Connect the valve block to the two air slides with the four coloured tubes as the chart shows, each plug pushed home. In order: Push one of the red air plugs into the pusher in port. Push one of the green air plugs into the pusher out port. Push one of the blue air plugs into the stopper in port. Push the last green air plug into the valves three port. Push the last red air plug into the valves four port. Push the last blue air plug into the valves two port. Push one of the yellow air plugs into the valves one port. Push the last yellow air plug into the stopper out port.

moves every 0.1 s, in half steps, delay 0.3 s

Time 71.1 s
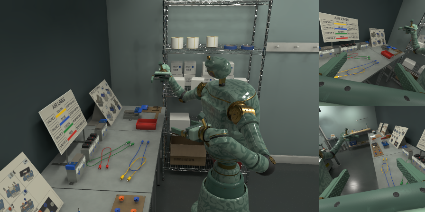C519 R502613688486516402401498514110e551663757 L526627531440511579580499560110e616662504

hold
R502492501 L502492501
R504478501e509474508 L503478500e507472498
R504462501e517452511 L504462501e513450497
R506452502e515440510 L506450502499500502500e513440497
R503446500499500502500e511438512 L503446500e508438496
R498456499e509446508 L498456499e507446498
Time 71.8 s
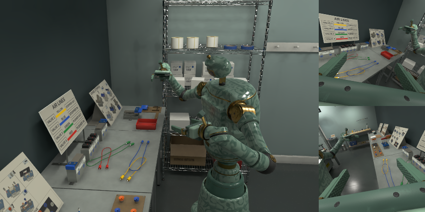C519 R503610688486516402401498514110e552661758 L526623531440511579580499560110e617659503

R497462500500500500500e509452505 L498462499e508452499
R500464500e509452505 L500462500e507452501
R500472500e513458503 L500472500e509456502
Re510476503 L498490499501500498500e506474502
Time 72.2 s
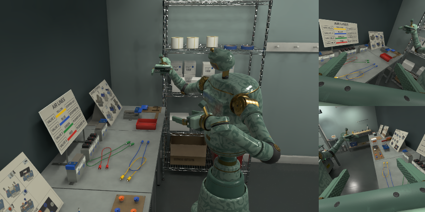C519 R503599689486515402401498514110e555648760 L527613532440511580580500560110e619646502

R497498500 Le503490500
R498502499501500498500
R500498500
L502496501
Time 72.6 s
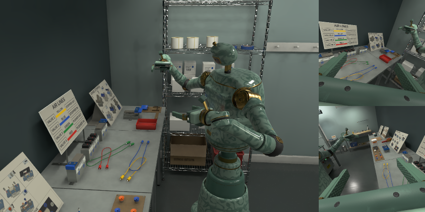C519 R503595689486515402401498514110e557639761 L527609531441511580580499560110e620637503

hold
B502500495
L500500500 B505501485
B508501474
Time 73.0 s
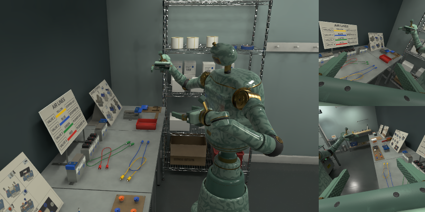C519 R503595688486516402401498514110e557639761 L526608531440511580580499560110e621637503

B510502465
B513502456
B517502447
B519502439
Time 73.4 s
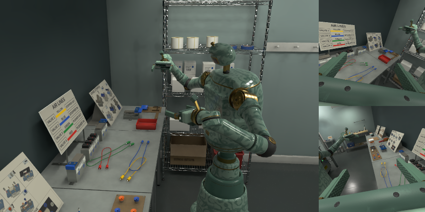C519 R503595694480516403402498520110e561639763 L518609536445511583583499555110e613637502

R497500500 B521503433
B522503428
B523502424
B525503422
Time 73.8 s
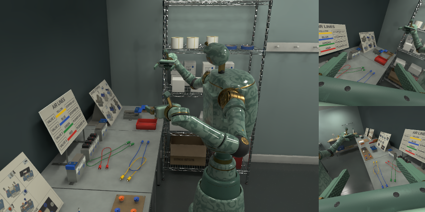C519 R508595712462516409408498538110e579639768 L491608554463511592593499538110e575637502

B525503421
B524502422
B523503425
B522503429
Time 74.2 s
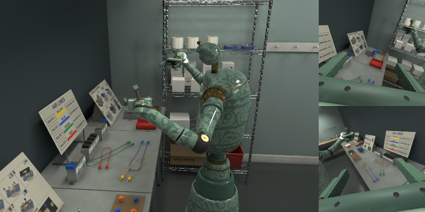C519 R516595730444516419418498557110e595639770 L467608579482511598598499518110e544637509

B521502434
B519502441
B516502448
B513502457
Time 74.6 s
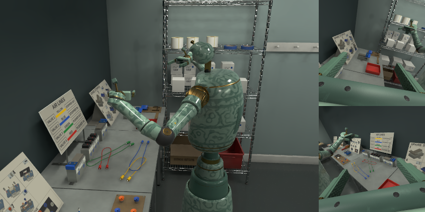C519 R530595746427516434433498574110e616639768 L448608610505511599600499495110e506637526

B510502467
B507501477
B504501487
hold
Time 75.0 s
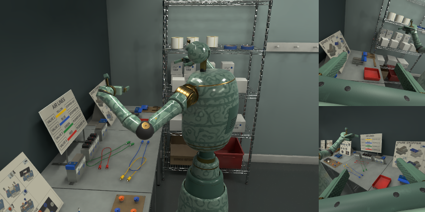C519 R540595756418516445444498583110e630639764 L439608633520511597598499480110e482637542

hold
hold
hold
hold
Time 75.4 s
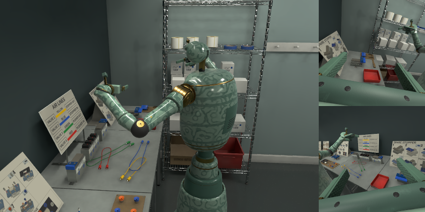C519 R543595757416516448447498585110e634639762 L438608639523511597597499477110e476637548

hold
hold
hold
L500496503501500498500
L501490506504498498500
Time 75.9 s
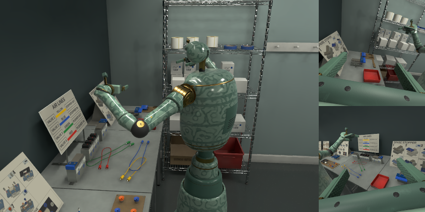C519 R543595757416516448447498585110e634639762 L438608638523511597597499477110e476637548

L500484510507496495500e500498500
L500480513509496492500e498494499
L497472516512496492500e497496500
L495466519515494489500e496496502
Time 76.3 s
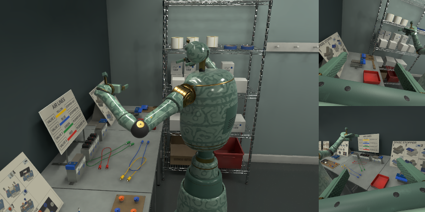C519 R543595757416516448447498585110e634639762 L438606640522508597598498478110e476637548

L495460522518492484500e497496500
L492454522522490479500e499498502
L488450521523488475500e497498503
L485448521524488471500e496496502
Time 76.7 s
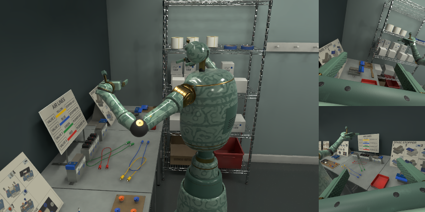C519 R543595757416516448447498585110e634639762 L437601643518498598598492481110e475636548

L481448520525488466500e495496503
L475450518526488459500e495494503
L467456514527486455500e496494502
L461464512525484451500e496494502
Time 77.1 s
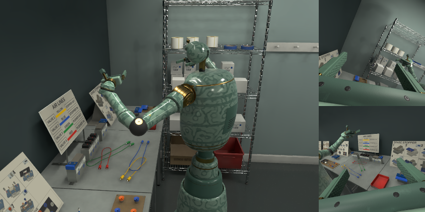C519 R543595757416516448447498585110e634639762 L434590648508478597596475487110e475635548

L454474509525482445500e496494502
L448488506523482438500e496494502
L442508504521480434500
L436530502517478429500
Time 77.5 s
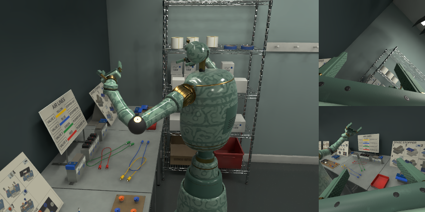C519 R543595757416516448447498585110e634639762 L426581652486460591583446489110e473633549

L430558499515478422500e495492503
L427590497510476415500e495498506
L428628493504472407500e494496508
L436662486498468402500e491496511
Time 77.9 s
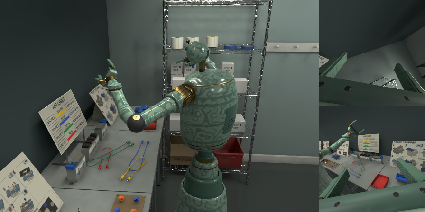C519 R543595757416516448447498585110e634639762 L411587652449466579541410487110e472631550

L453688479494468401500e491498511
L477700471488468402500e491498511
L503700461483468405500e490498512
L528692453477468408500e489498514
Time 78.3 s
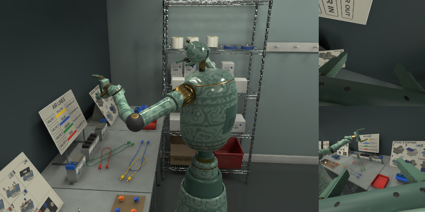C519 R543595757416516448447498585110e634639762 L398615650425506566482402488110e471631551

L550676446472470415500e489500517
L567654438468472422500e491500514
L577632426465474427500e491496511
L576602415460478436500e492494509
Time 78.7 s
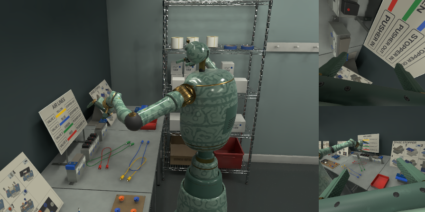C519 R543595757416516448447498585110e634639762 L401658642437564543425435487110e469630553

L565574406455484447500e495494506
L552548400455490457500
L534524399459494468500
L521506403462498477500
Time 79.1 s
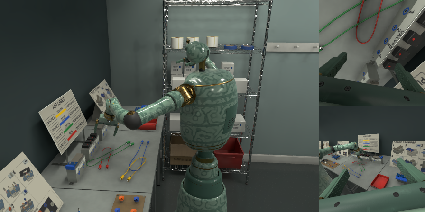C519 R543595757416516448447498585110e634639762 L417685625474596512404476482110e468630555

L511496408464502481500
L504490417467504486500
L497486428472506490500
L497486438478506492500
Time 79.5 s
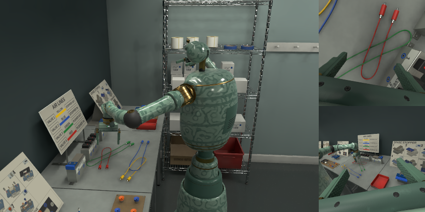C519 R543595757416516448447498585110e634639762 L424690603496598482402493483110e468627554

L497486451484504494500
L498488465487504494500
L499492476
L499496489496500499500
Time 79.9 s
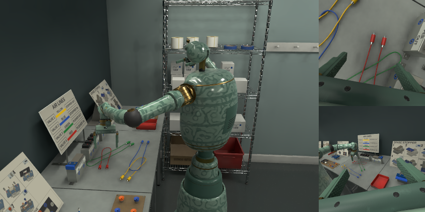C519 R543595757416516448447498585110e634639762 L424687587503593463401499488110e468625552

hold
hold
hold
L503516490500502500460
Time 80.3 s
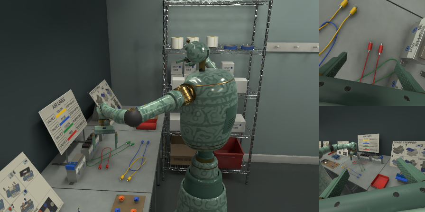C519 R543595757416516448447498585110e634639762 L424686584504591459401500489110e469624552

L507536482500502500460
L510554472500500500460
L511562468500500500463
L510556472
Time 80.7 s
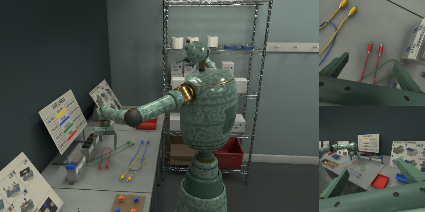C519 R543595757416516448447498585110e634639762 L424688582504591458400500490087e469625552

L508542481
L505522488
hold
hold
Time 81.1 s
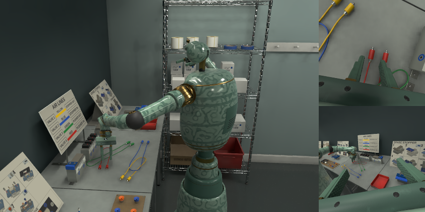C519 R543595757416516448447498585110e634639762 L426701576504591458401500490035e471627550

hold
hold
L502510488500500500496
L502520478
L501528486
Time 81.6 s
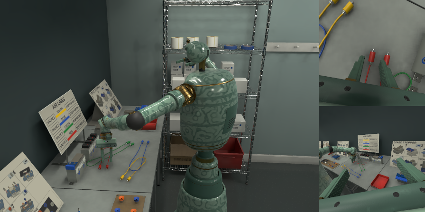C519 R543595757416516448447498585110e634639762 L427702575504591459400500490035e472627549

L501528496
L500518500
hold
hold
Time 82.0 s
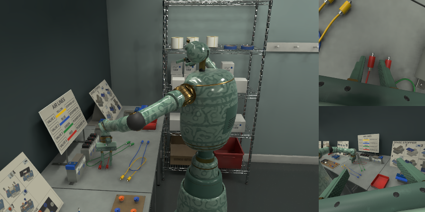C519 R543595757416516448447498585110e634639762 L427707573504591459400500490031e472628549

L503498500500502500470
hold
L500500500
hold
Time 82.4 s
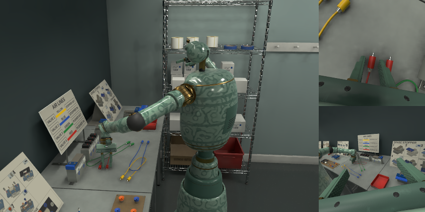C519 R543595757416516448447498585110e634639762 L427709572504591458400500490028e472629549

hold
hold
L500500500502500501510
L500500500502500501507
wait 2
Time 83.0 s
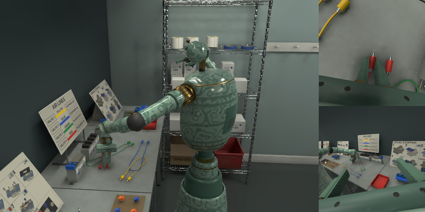C519 R543595757416516448447498585110e634639762 L427709572504591458400500491014e472629549

L501500498
L501504498
L500504500500500500479
L500504500
hold
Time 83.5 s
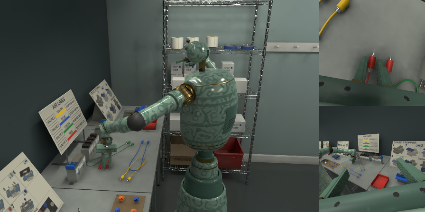C519 R543595757416516448447498585110e634639762 L427709572504591459400500491021e472629549

hold
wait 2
L498484499
L499460502
L500430518504510501500
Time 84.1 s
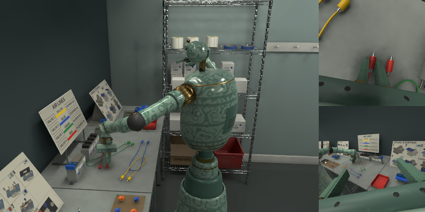C519 R543595757416516448447498585110e634639762 L427709573504591459400500491014e472629549

L500416541513524503500
L497438570521540507500
L495472594525554510500
L493490609527564515500
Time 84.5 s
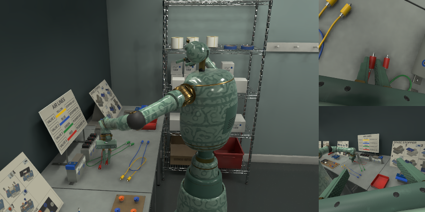C519 R543595757416516448447498585110e634639762 L427701574502592460400499494014e473625547

L493492611524566518500
L496494611517566520500
L498496612509566520500
L498498615503566518500
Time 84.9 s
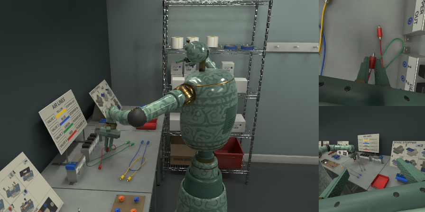C519 R543595757416516448447498585110e634639762 L425692593483596479405490531014e474622545

L498500615494566516500
L499504614487564513500
L501506615480562509500
L502506613475562505500
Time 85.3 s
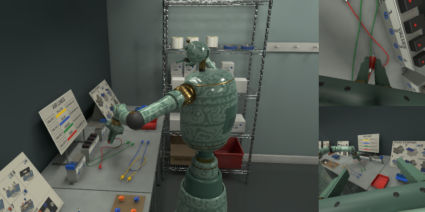C519 R543595757416516448447498585110e634639762 L425691618465594500434475571014e470628551

L502510608473560504500
L493522596477554502500
L483536580480544502500
L478540549489526501500
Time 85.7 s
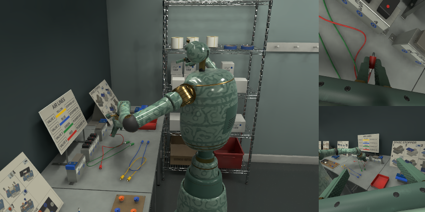C519 R543595757416516448447498585110e634639762 L424692643461592505476485596014e463639569

L478536521
L487522503500502500500
L496508499
hold
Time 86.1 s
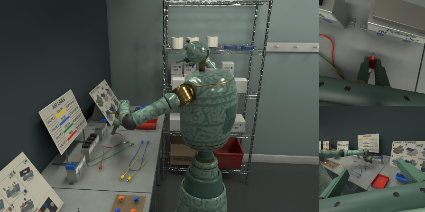C519 R543595758416516448447498585110e634639762 L421699660461592503509500600014e461645588

hold
L486500501
L472500503
L465498505501498498500
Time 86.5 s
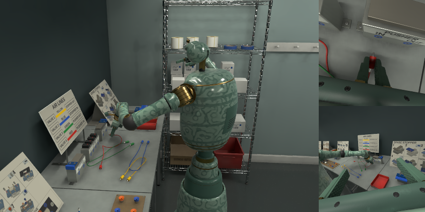C519 R543595757416516448447498585110e634639762 L419702661461592503510500600014e461646589

L466498506
L472498505
L476498501
L479498501502500501500
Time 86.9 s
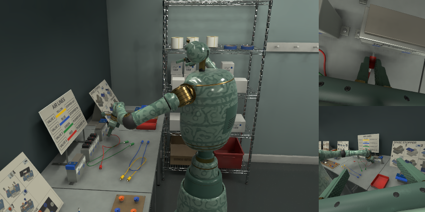C519 R543595757416516448447498585110e634639762 L413702661462593503509500600014e460646591

L479498501
L473500501
L469500500
L476498501
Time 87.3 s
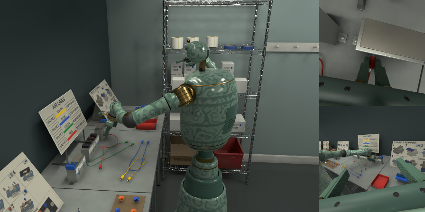C519 R543595757416516448447498585110e634639762 L409702662463593504509500600014e460645594

L477498499
L490498500
L503498497
L504498498
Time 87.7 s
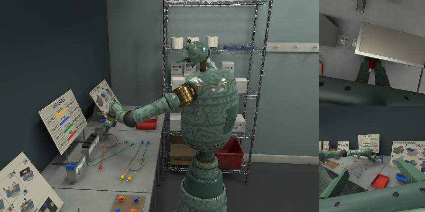C519 R544595757416516448447498585110e634639762 L408702662464593503509500600014e460645596

L504498498
L504498498
hold
L504498498500500500512
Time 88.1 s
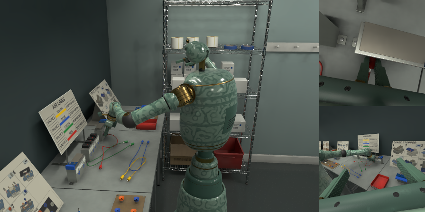C519 R543595757416516448447498585110e634639762 L408702662462592504509500600014e460645594

hold
hold
hold
L503498500500500500505
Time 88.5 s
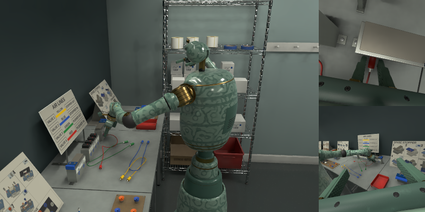C519 R543595757416516448447498585110e634639762 L408702662462592504509499600026e460646594

L510480498
L522462495501498498500
L546444486513484497500
L569438476525470495500
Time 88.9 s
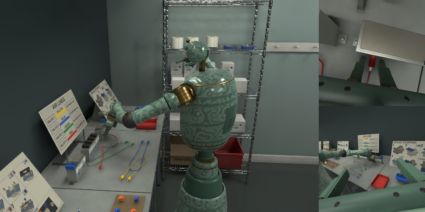C519 R543595757416516448447498585110e634639762 L409702662462592504509500600031e460645594

L581462465537454487500
L584492458544440472500
L581512458539440449500
L580522463532444433500
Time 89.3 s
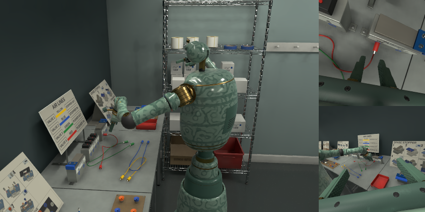C519 R543595757416516448447498585110e634639762 L423690657464592513487481597031e461642580

L576526467521450424500
L570526469514458423500
L553520477507468438500
L536512485503480456500
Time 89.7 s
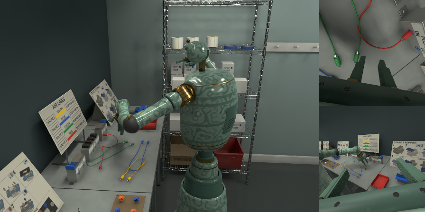C519 R543595757416516448447498585110e634639762 L438693650492596526443475578031e464640568

L519506493502490476500
hold
L501500498498500499500
hold
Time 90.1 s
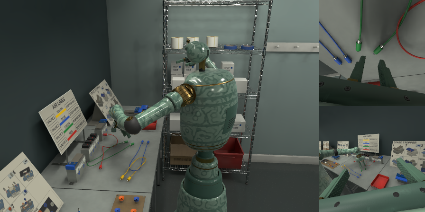C519 R543595757416516448447498585110e634639762 L449697645525591533422499563031e467640562

hold
L496502502500512500500
L492504506499528502500
L488508511499542502500
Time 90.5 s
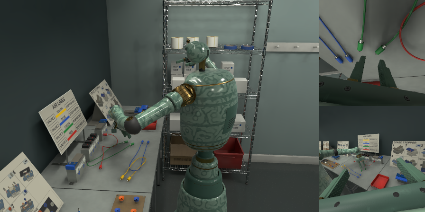C519 R543595757416516448447498585110e634639762 L449697645526591532422500563031e467640563

L484516513500550500500
L487534510500540500500
L493550505500522500500
L499548502500508500500
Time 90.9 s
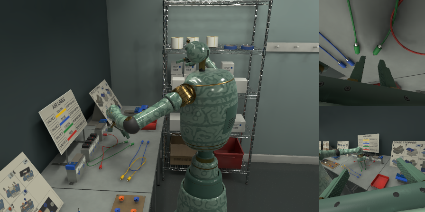C519 R543595757416516448447498585110e634639762 L447699647532591525440500580031e465642569

L500532500502502501470
L500516500
hold
hold
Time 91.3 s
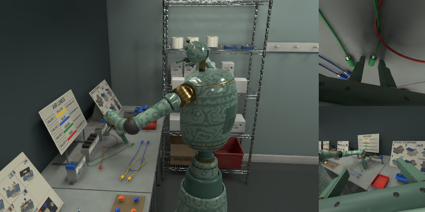C519 R543595757416516448447498585110e634639762 L445708648537591520453500588031e464647577

hold
hold
L502482501
L500458503499496502500
L495430506495486506500
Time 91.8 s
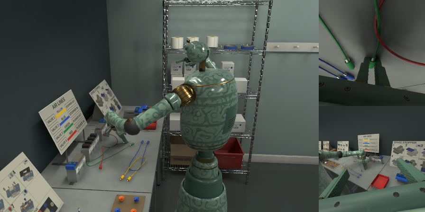C519 R543595757416516448447498585110e634639762 L445709648536591520453500588014e464648577

L490416512491470511500
L485440521489450517500
L480474530489432522500
L475492536492424525500
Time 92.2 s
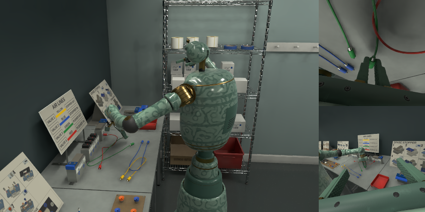C519 R543595757416516448447498585110e634639762 L444698649531593520446500584014e463644575

L473494535500422526500
L475494534504420524500
L476496535509420520500
L476498535513420516500
